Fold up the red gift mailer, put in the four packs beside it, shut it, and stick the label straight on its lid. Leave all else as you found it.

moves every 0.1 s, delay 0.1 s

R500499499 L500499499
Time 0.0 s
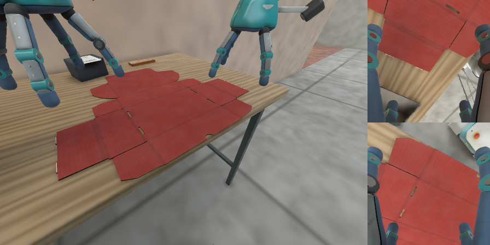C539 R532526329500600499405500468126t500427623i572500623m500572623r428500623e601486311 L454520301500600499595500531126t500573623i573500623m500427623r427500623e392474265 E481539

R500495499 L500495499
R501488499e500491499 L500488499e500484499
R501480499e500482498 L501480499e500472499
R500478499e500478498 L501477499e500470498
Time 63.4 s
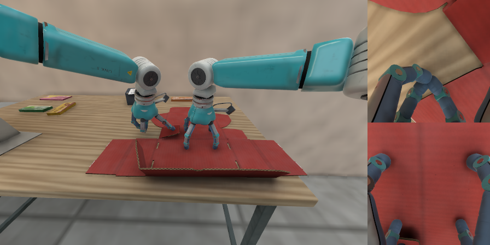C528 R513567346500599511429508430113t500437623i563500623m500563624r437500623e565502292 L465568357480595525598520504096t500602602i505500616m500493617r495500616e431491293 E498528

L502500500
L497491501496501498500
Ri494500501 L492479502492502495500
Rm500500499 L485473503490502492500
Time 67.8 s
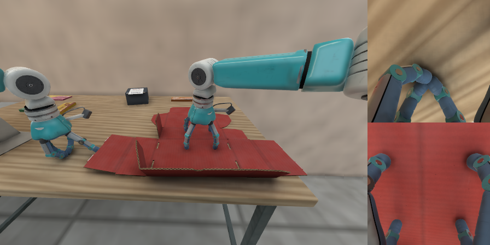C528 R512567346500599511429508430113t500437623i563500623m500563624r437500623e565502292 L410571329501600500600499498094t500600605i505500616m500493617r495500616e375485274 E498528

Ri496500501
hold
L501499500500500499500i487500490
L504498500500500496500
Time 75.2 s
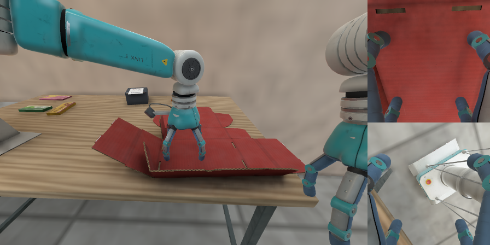C528 R557548271511593466405499467113t500437623i564500623m500563624r437500623e621491273 L499563327500600500431500572113t500564623i563500623m500437623r437500623e439488293 E498528

hold
Rt500515501i487500501m500488501r493500499
Rt500527502i483500502m500483502r484500494
Rt500521504i488500503m500487503r483500494
Rt500527498i483500500m500483500r484500493
Rt500531490i483500499m500483499r486500492
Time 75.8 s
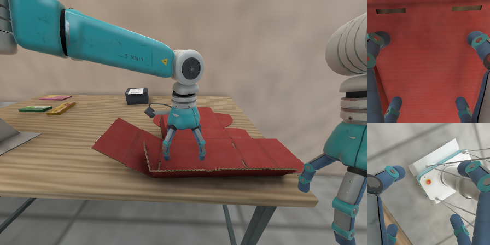C528 R557548271511593466405499467076t500460627i550500625m500549626r422500619e621491273 L499563327500600500431501572113t500564623i563500623m500437623r437500623e439488293 E498528

Rt500531487i483500499m500483499r488500493
Rt500527483i484500497m500484497r490500494
Rt500521485i484500496m500484496r493500495
Rt500517487i484500495m500484495r494500495
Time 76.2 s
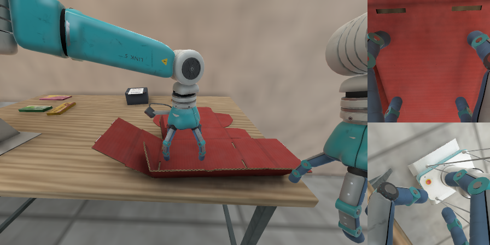C528 R557548271511593466405499467019t500497611i530500623m500529624r408500611e621491273 L499563327500600499431501572113t500564623i563500623m500437623r437500623e439488293 E498528

Rt500514490i485500494m500485494r494500495
Rt500513491i486500493m500485493r496500497
Rt500512491i486500493m500486493r496500497
Rt500511490i487500492m500487492 L501500500500499500500
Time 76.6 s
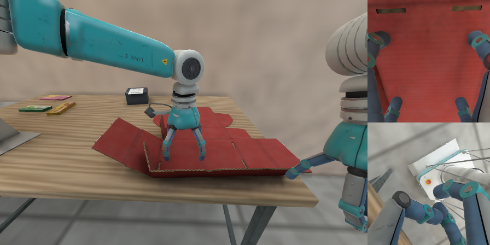C528 R557548271511593466405499467000t500515598i512500616m500512617r404500608e621491273 L499563327500600499431501572113t500564623i563500623m500437623r437500623e439488293 E498528

Rt500506490i488500491m500487491 L509507499500498500500
Rt500504489i488500490m500487491 L516515499500496500500
Rt500503492i489500490m500487491 L512516499
Rt500502494i489500489m500488490 L504513499
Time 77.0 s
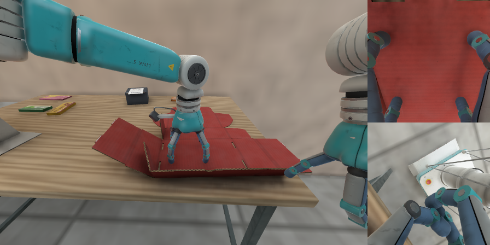C528 R557548271511593466405499467000t500522588i503500610m500508614r402500607e621491273 L504567327500600499428501569113t500564623i563500623m500437623r437500623e445491291 E498528

Ri490500489 L500511499
Ri491500488m500488490 L500511499
Ri492500489m500489490 L499512499
Rt500499502i492500489m500489490 Lt500499500
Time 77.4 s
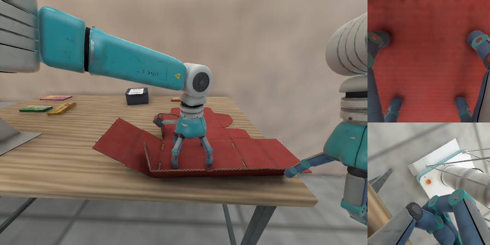C528 R557548271511593466405500467000t500524582i493500599m500502611r402500607e621491273 L504569328500600499428501569114t500564623i564500623m500437623r437500623e447493291 E498528

Rt500499503i492500488m500489490 Li498500501
Ri493500488m500489489
R501501501i493500488
R506511502i493500488m500489489 L499511499
R512521503500498500500i493500488
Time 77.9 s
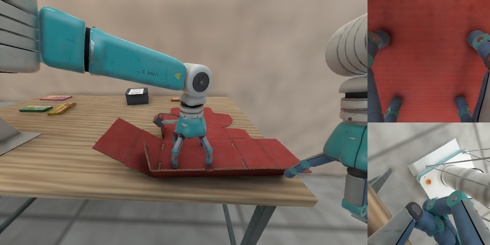C528 R557549271511593466406500467000t500524581i491500596m500500609r402500607e622492272 L504569328500600499428501569114t500564623i564500623m500436623r437500623e447492291 E498528

R515526503500497500500i493500488 L499510499t500498500i497500501
R515525504i493500488m500490489
R511515513500498500500
R507504522500496500500 Li497500502
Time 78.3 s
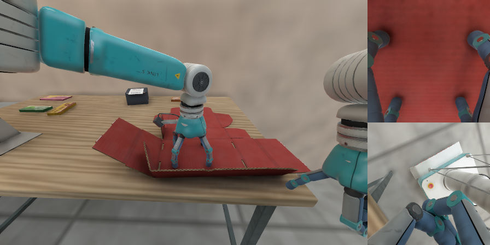C528 R563559272512593466406499465000t500524581i491500596m500500609r402500607e624495269 L504569328500600499428501569114t500564623i565500622m500436623r437500623e447492291 E498528

R506499527500494500500 Lt500498501
R507499528500493500500i493500488 Li496500502
R508498529500491500500 Lr499500500
R508498531501488500500r499500499
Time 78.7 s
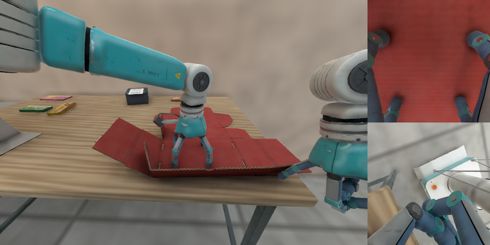C528 R566560284515593467410499456000t500524580i491500596m500500609r402500607e622493272 L504569328500600499428501569114t500563623i565500623m500436623r437500623e447492291 E498528

R508497531501487500500r498500499 Lm500501500
R506496531501487500500r498500498 Li495500501
R504495531500486500500i493500488r497500497
R502495530500484500500m500490489r498500498
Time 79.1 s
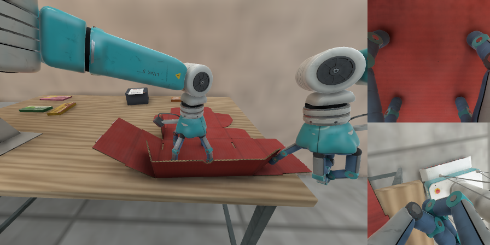C528 R570559297521593471420499439000t500524580i491500595m500499608r403500607e618491276 L504569328500600499428500569114t500563623i565500623m500436623r437500623e447492291 E498528

R500493525501483500500 Li494500502r498500500
R498492517501482500500
R496491510501482500500
R493492505501482500500 Li493500502
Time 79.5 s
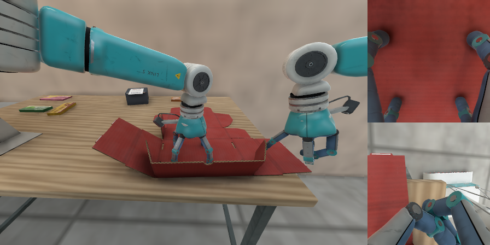C528 R570556306528594479441500419000t500524580i490500595m500499608r402500607e614489280 L504569328500600499428500569114t500563623i565500623m500436623r437500623e447492291 E498528

R489493508500482501500i493500488r499500499 Lm500502501
R487495514500481501500r500500499
R485498516500481500500r501500500
R483502515500482500500r499500499 Li492500502
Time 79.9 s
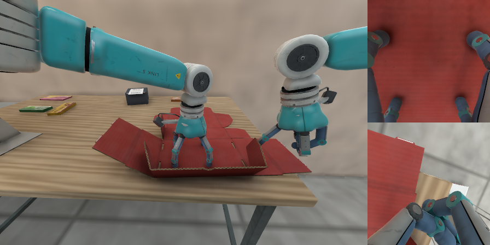C528 R565554311532594487463500407000t500525580i490500595m500499608r404500608e609488284 L504569328500600499428500569114t500563623i565500623m500436623r437500623e447492291 E498528

R482507512500483501500r496500497 Lm500502501
R482511508501483501500
R483512504500483501500r496500496
R484512502500484501500r496500496
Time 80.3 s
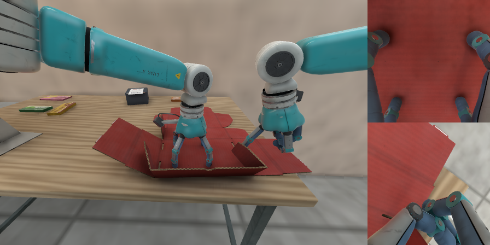C528 R558557315533594496488500401000t500525580i490500595m500499608r402500606e603490287 L504569328500600499428501569114t500563623i565500623m500436623r437500623e447492291 E498528

R486512498500485500500r497500497 Li491500502r497500500
R489511494500486500500 Li491500502
R494507496500491500500 Li491500503
R499502499500498500500r501500500 Li490500503
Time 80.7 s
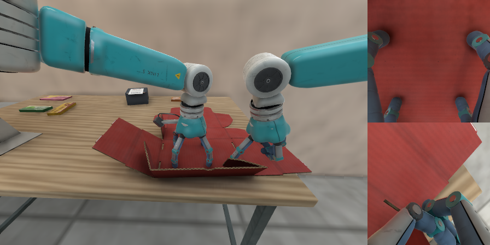C528 R552562314533594503509500400000t500524580i490500595m500499608r400500605e600492288 L504569328500600499428501569114t500563623i565500623m500436623r436500623e447492291 E498528

R506498503500507500500r502500502 Lm500503501
R513495506500514500500r503500502
R517492504500518500500i493500488r501500500
R518490500500518499500m500490489r499500500 Lt500499500r499500500
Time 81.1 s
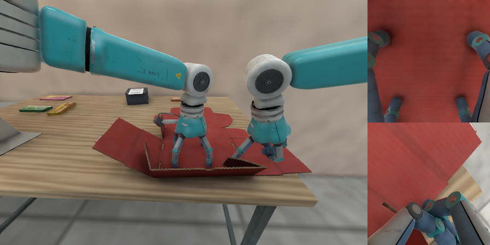C528 R556561315533594499497500400000t500524580i490500595m500499608r403500608e603492287 L504569328500600499428501569113t500563623i564500623m500436623r436500623e447492291 E498528

R518487497500518499500r497500497 Li489500502
R518485494500518500500
R517483491500518500500e516490493
R517482488499518499500r496500496e517488492 Lr500500501
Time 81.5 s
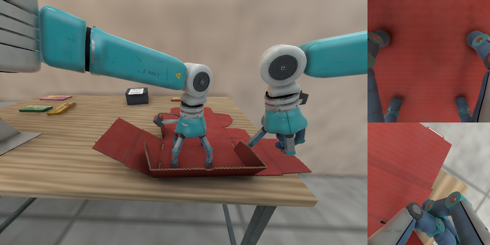C528 R563556313532594490470500405000t500525580i489500595m500499608r403500608e609489284 L504569328500600499428501569114t500563623i564500623m500436623r436500623e447492291 E498528

R516481487499518499500
R515482487499517500500r495500495 Li488500502
R509489492500510500500r499500498 Lr501500500
R503496498 Lm500503501
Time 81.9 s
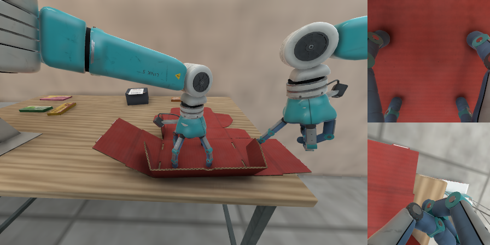C528 R570548307529594482447500415000t500525580i489500595m500499608r399500604e616485280 L504569328500600499428501569113t500563623i564500623m500436623r436500623e447492291 E498528

Rr502500502
R500499501499500500500i494500488
Lt500499501i487500503
Lr502500501
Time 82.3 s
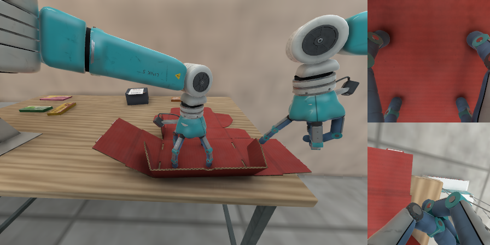C528 R570548307529594481446500416000t500525580i489500595m500499608r401500606e615485280 L504569328500600499428501569113t500563623i564500623m500436623r436500623e447492291 E498528

Lm500504501
hold
R500500502i494500488
Lr503500500
Li486500502
R500500501
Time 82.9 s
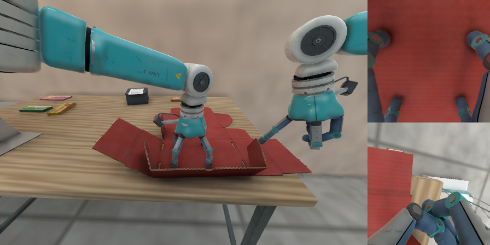C528 R570548307529594481446500416000t500525579i489500594m500499608r402500606e615485280 L504569328500600499428500569113t500563623i564500623m500436623r436500623e447492291 E498528

hold
Rm500490489 Lt500499500
R508495507499498499500
R523487519498494496500 Lr503500501
R529485529498489495500e499478504
R523491534498484496500e493480508
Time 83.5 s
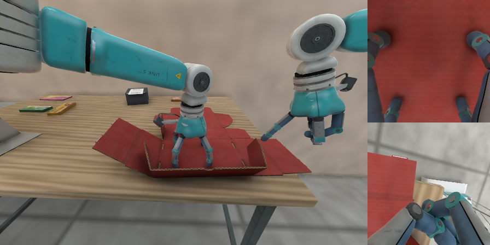C528 R576545312534592481451500413000t500525580i489500594m500499608r402500606e615480281 L504569328500600499428501569113t500563623i564500623m500436623r436500623e447492291 E498528

R515497539499481496500i494500488
R511501542499481496500
R510503545500481496500
R508506546500481497500
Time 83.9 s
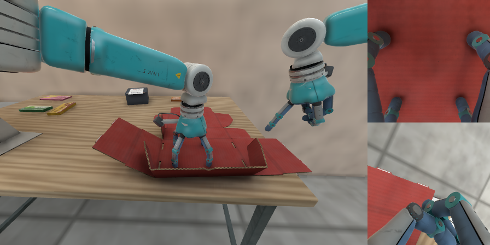C528 R583544329543590490476500403000t500525580i489500594m500499608r402500606e609478286 L504569328500600499428501569113t500563623i564500623m500436623r436500623e447492291 E498528

R505510548501482497500
R503515550502482496500 Li486500502m500505501
R501519551502482495500
R500520551502482496500
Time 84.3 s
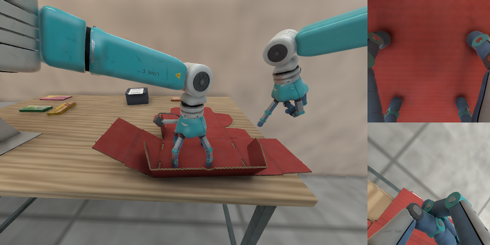C528 R586549350548587502503501400000t500525579i489500594m500499608r402500606e596482292 L504569328500600499428501569113t500563623i564500623m500436623r436500623e447492291 E498528

R499520539503486497500 Lr504500501
R498518518503493498500 Lr504500501
R497518504503498499500 Lr504500502
R497517499504500500500
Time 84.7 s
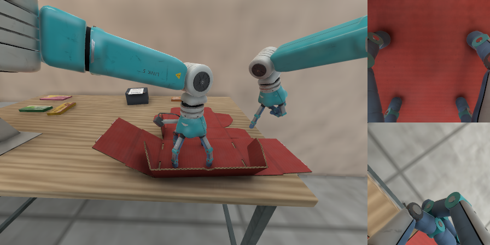C528 R586557363551585513519503402000t500525579i489500594m500499608r402500606e586488294 L504569328500600499428501569113t500563623i564500623m500436623r436500623e447492291 E498528

R498513499 Li486500503
hold
Ri494500488r502500501
hold
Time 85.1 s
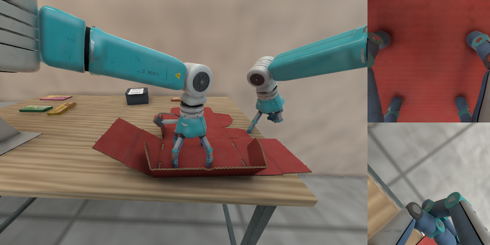C528 R585561363550585515519507402000t500525579i489500594m500499608r401500606e586490294 L504569328500600499428501569112t500563623i563500623m500437623r436500623e447492291 E498528

Rr502500502
R499501500r504500503 Lt500501500
R497499500500501499500r503500502 Lt500501500
R493498499500502499500r503500502 Lt500501500r505500501
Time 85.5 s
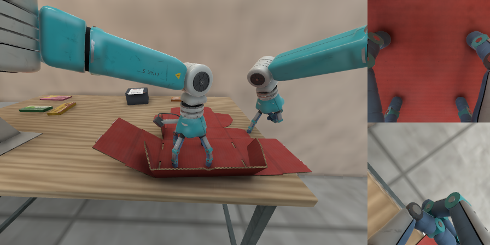C528 R584561363550585515519507402000t500525579i489500594m500499608r403500607e586490294 L504569328500600499428501569113t500563623i563500623m500437623r436500623e447492291 E498528

R491499498500503500500r501500500 Lt500499500m500503502
R493501498500503503500r497500498 Lt500499500
R498504499499503509500 Lm500503501
R501507499498503513500r494500496
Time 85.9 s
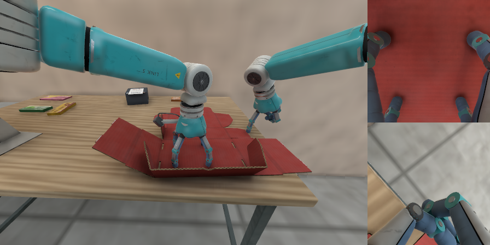C528 R582561362548586513515507401000t500525579i489500594m500499608r410500613e586490294 L504569328500600499428501569113t500564623i563500623m500437624r436500623e447492291 E498528

R502508499499503515500r491500493
R502507499500503515500i494500488m500490489r490500492
R502507499500502514500i494500488e515501495 Lr505500501
R501508499500502513500i494500488m500490489r489500490e513501494 Lm500502500
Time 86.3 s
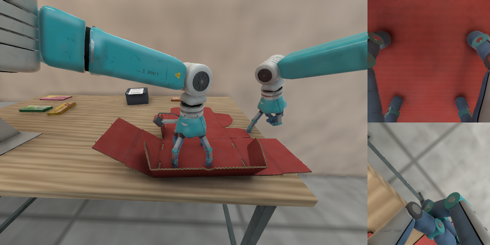C528 R584565361531594510509508401000t500525579i488500593m500499607r410500613e592491292 L504569328500600499428501569113t500563623i563500623m500437624r436500623e447492291 E498528

R500508498500502513500i494500488
R499509498500503515500i494500488m500490489r491500492
R499510498501503518500r495500495 Li486500502
R498510498502502519500
